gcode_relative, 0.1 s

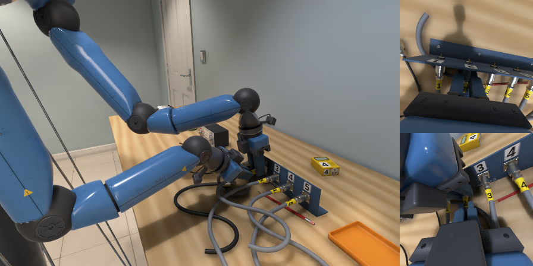R 574 26 892, 71 39 -59, 22 -92 -33, 10. L 617 39 892, 18 -1 -98, 24 -97 5, 18. Base. Camera 351 -590 1262, 13 93 -34, 99 -16 -5

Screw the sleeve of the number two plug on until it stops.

T1 G91 G1 X0.0 Y0.0 Z0.0 A0.0 B0.0 C0.0 S8.8
T2 G91 G1 X0.1 Y-0.5 Z0.4 A0.8 B0.2 C0.0 S32.7
